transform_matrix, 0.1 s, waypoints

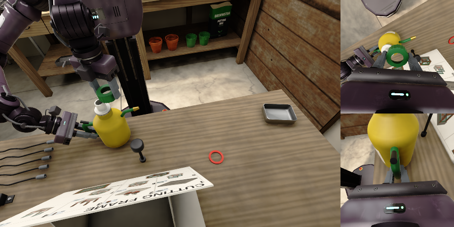R 457 -128 824, 3 79 -61, 100 -4 0, 16. L 461 -15 1017, 0 0 -100, 52 86 0, 58. Base. Camera 891 125 1375, -64 7 -76, 18 98 -6
right matrix: 0.023 0.999 0.027 0.457 0.611 -0.036 0.791 -0.128 0.791 -0.001 -0.611 0.824; gripper: 0.016
left matrix: -0.857 0.515 -0.002 0.461 0.515 0.857 0.002 -0.015 0.003 0.001 -1.000 1.017; gripper: 0.058
base: 0.000 0.000 0.000

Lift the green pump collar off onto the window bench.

right matrix: 0.021 0.999 0.028 0.457 0.613 -0.035 0.789 -0.128 0.790 0.000 -0.613 0.824; gripper: 0.000
left matrix: -0.409 0.912 -0.004 0.469 0.912 0.409 -0.001 0.068 0.001 -0.004 -1.000 0.999; gripper: 0.049
